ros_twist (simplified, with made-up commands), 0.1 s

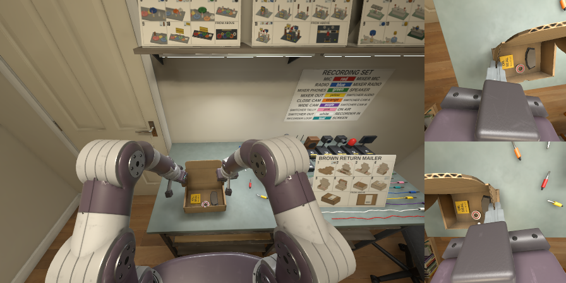R 468 -99 171, 37 4 -93, 9 -100 -1, 2. L 474 120 172, 35 -13 -93, -34 -94 1, 2. Base. Head -4 40. Camera 26 -6 798, 77 -5 -64, -7 -100 0

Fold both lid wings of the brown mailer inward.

right_twist: {linear: {x: 0.011, y: -0.044, z: -0.001}, angular: {x: -0.03, y: 0.00, z: 0.74}}
right_gripper: {position: 0.000}
left_twist: {linear: {x: 0.000, y: 0.006, z: -0.001}, angular: {x: 0.00, y: 0.00, z: -0.03}}
left_gripper: {position: 0.000}
cmd_vel: {linear: {x: 0.000, y: 0.000}, angular: {z: 0.00}}
head: {pan: 0.00, tilt: 0.00}
